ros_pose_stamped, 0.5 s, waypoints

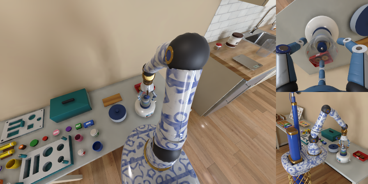R 423 -56 195, 1 0 -100, 73 68 1, 92, tips 0 -54 146, 46 27 146, -47 27 147. Base. Head -17 53. Camera 11 130 829, 58 -17 -80, -29 -96 0
pose: {position: {x: 0.4231, y: -0.0562, z: 0.1953}, orientation: {x: 0.400, y: 0.916, z: 0.003, w: 0.001}}
gripper: {position: 0.0919}
thumb: {thumb_x: 0.0000, thumb_y: -0.0538, thumb_z: 0.1465}
index: {index_x: 0.0462, index_y: 0.0271, index_z: 0.1462}
middle: {middle_x: -0.0473, middle_y: 0.0271, middle_z: 0.1466}
base: {forward: 0.0000, left: 0.0000, turn_left: 0.000}
head: {pan: -0.292, tilt: 0.920}

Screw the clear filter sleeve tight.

pose: {position: {x: 0.4235, y: -0.0566, z: 0.1955}, orientation: {x: 0.416, y: 0.909, z: 0.003, w: 0.002}}
gripper: {position: 0.0752}
thumb: {thumb_x: 0.0000, thumb_y: -0.0447, thumb_z: 0.1465}
index: {index_x: 0.0384, index_y: 0.0220, index_z: 0.1462}
middle: {middle_x: -0.0396, middle_y: 0.0226, middle_z: 0.1465}
base: {forward: 0.0002, left: -0.0003, turn_left: 0.001}
